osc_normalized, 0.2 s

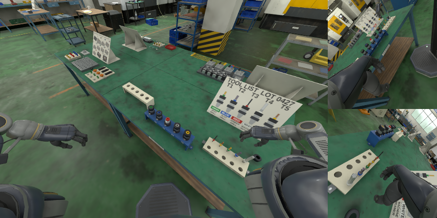R 324 -521 108, 1 0 -100, 58 82 1, 56, tips 15 11 124, 24 82 125, 6 82 126, -10 41 66, -21 39 60. L 340 373 225, 0 0 -100, -25 97 0, 40, tips 15 -19 124, 24 -74 125, 7 -74 125, -10 -40 66, -21 -39 60. Base. Camera 109 -7 713, 64 -6 -76, -9 -100 0

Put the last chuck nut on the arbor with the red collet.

[-0.202, -0.227, -0.087, 0.000, 0.000, 0.000, -0.18, 0.000, 0.000, 0.000, 0.000, 0.000, 0.000, 0.000, 0.000, 0.000, 0.000, 0.000, 0.000, 0.000, 0.000, 0.000, 0.000, 0.000, 0.000, 0.000, 0.000, 0.000, 0.16, 0.000, 0.000, 0.000, 0.000, 0.000, 0.000, 0.000, 0.000, 0.000, 0.000, 0.000, 0.000, 0.000, 0.000, 0.000, 0.000, 0.000, 0.000]
